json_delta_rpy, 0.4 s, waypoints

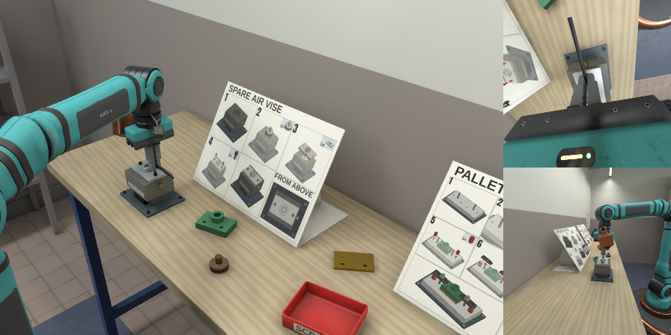R 553 214 1005, 0 0 -100, -100 10 0, 4. Camera -73 -764 1678, 61 60 -52, 69 -72 -3

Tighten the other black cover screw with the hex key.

{"arm": {"position": {"x": 0.2, "y": -0.4, "z": -2.0}, "rotation": {"roll": 0.2, "pitch": -0.2, "yaw": -9.0}, "grip": 0.01}}
